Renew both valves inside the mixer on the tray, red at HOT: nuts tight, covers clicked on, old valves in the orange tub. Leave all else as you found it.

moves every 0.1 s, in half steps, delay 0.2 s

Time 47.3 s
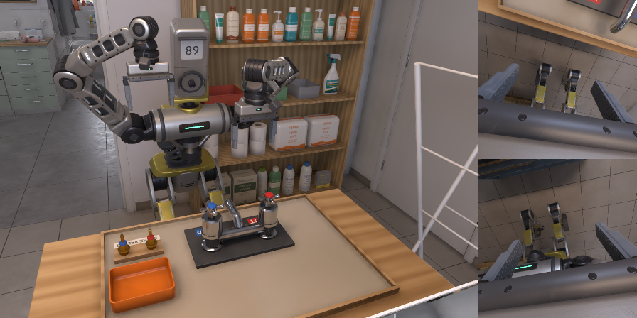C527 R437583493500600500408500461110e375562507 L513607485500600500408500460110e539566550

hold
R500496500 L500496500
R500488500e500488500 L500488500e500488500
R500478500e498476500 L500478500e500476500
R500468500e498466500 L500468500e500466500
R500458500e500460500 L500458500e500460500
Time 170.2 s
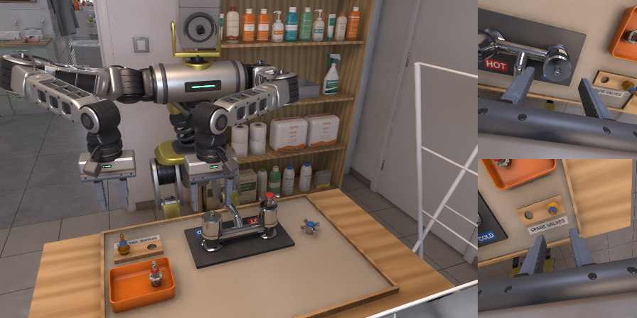C527 R432617415500600500404500473036e372552453 L487619420500600500406500466068e530562478

L502550500
L502562500
L500560500
L500546500
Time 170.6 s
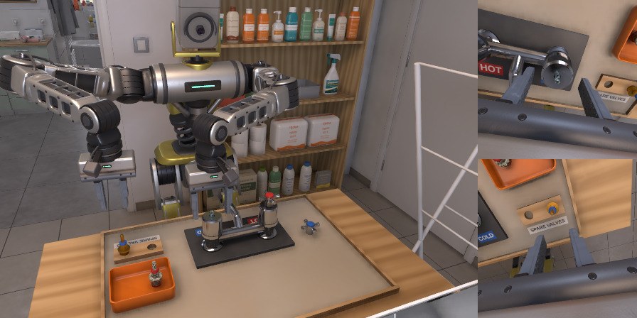C527 R432617415500600500404500473036e372552453 L487625420500600500406500466068e531565477

L500526498
L500510500
hold
hold
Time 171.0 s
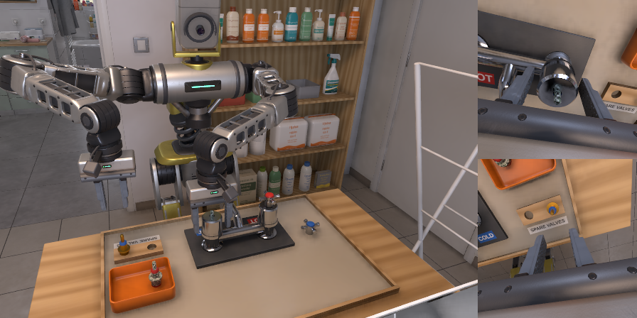C527 R432617415500600500404500473036e372552453 L487635420500600500406500466068e530571477

L500500500500500500460
L500500500500500500460
L500500500500500500460
L500500500500500500490
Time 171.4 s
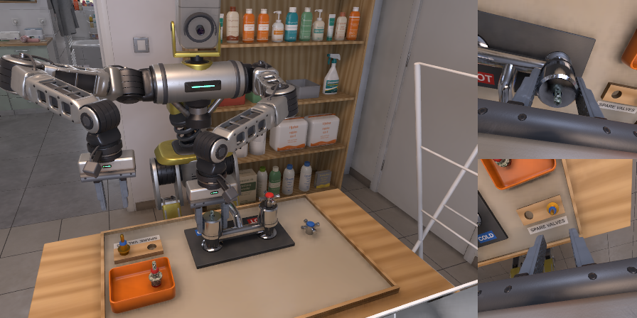C527 R432617415500600500404500473036e372552453 L487635420500600500406500466049e530571477

L500500500500500500490
L500500500500500500490
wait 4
L500486500
L500470500
L500438500
L504424502
L530424500
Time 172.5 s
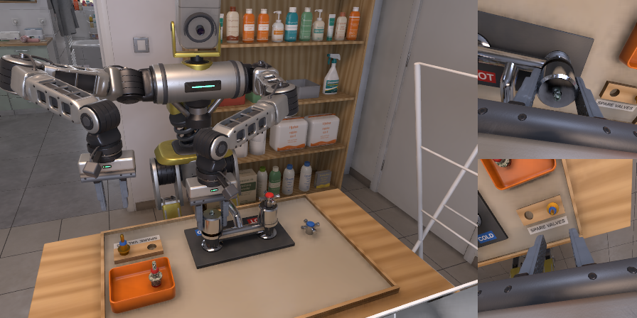C527 R432617415500600500404500473036e372552453 L487634420500600500406500466049e531569477

L560438501
L588462501
L602484502e568484523
L608496501
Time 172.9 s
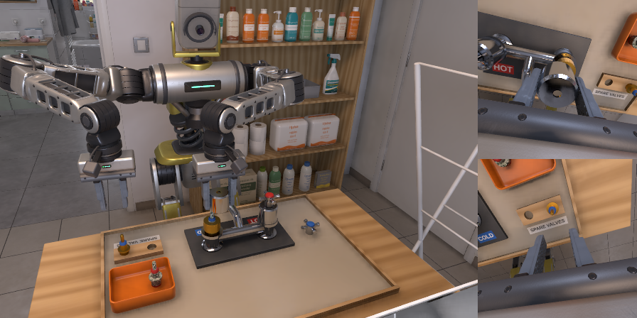C527 R431617415500600500404500473036e372552453 L494617420500600500406500466049e536561479

L610498501
L608508501
L604522502
L590548501
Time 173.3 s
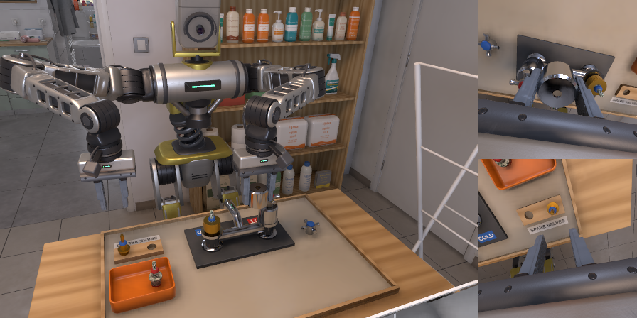C527 R432617415500600500404500473036e372551453 L517615421500600500406500466049e551559484

L574572500
L564588501
L560590501
L554588500
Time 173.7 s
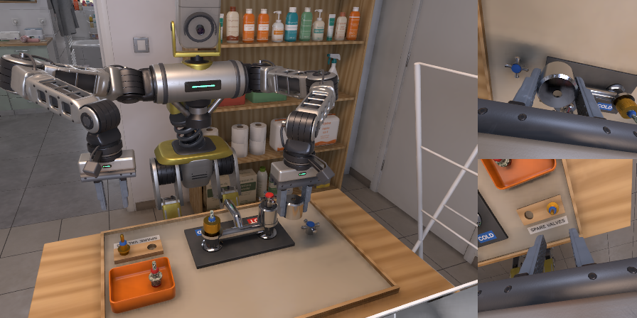C527 R432617415500600500404500473036e372552453 L537625421500600500406500466049e560565489

L546584500
L526566500
L508544499
L500520500
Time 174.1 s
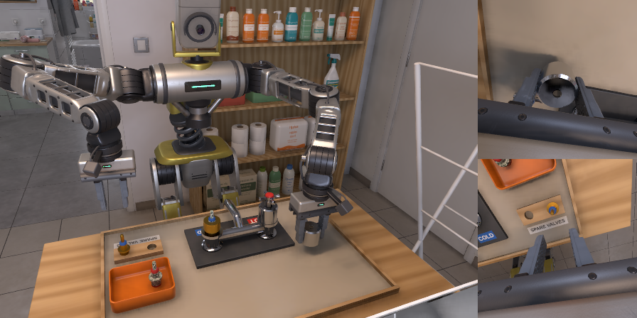C527 R432617415500600500404500473036e372551453 L549644421500600500406500466049e562575490

hold
hold
L500502500500500500519
hold
